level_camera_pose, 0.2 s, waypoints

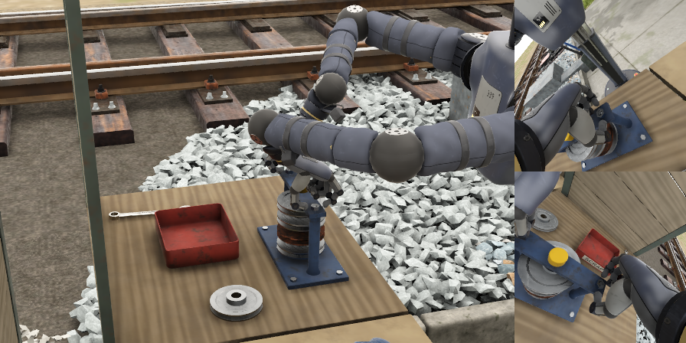R 70 764 1624, 1 100 0, -97 1 -25, 19, tips 17 23 107, 17 71 108, 6 44 74, -10 40 66, -22 39 60. L 119 763 1440, 0 100 0, -97 0 -25, 19, tips 17 -23 106, 17 -70 108, 6 -44 74, -10 -40 66, -22 -39 60. Base. Camera 929, 0 42 91, 100 1 0
R518691656501600500403501475019t500500500i500500500m500500500r500500500l500500500 L530691610500600500403500475019t500500500i500500500m500500500r500500500l500500500 B500500500

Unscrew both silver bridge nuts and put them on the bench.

R518691656500600500404499526019t501500500i501500500 L530691610501600500403501526019t500501499 B500500501
